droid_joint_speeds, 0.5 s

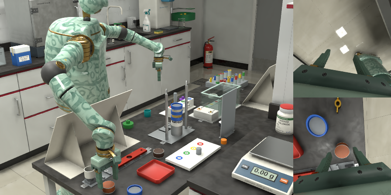R joints 92 99 -129 82 115 -55 33, 220 -656 42, 0 1 -100, -65 -76 -1, 67. L joints 73 71 -94 67 114 -73 15, 432 580 69, 1 0 -100, -1 -100 0, 73. Torso joints 341. Base. Camera 411 -1768 794, -3 94 -35, 100 2 -3

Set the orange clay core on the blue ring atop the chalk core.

[-0.19, -0.13, -0.01, -0.09, 0.10, 0.22, -0.11, 0.39, 0.00, 0.00, 0.00, 0.00, 0.00, 0.00, 0.00, 0.34, -0.001, 0.000, 0.000, 0.000]
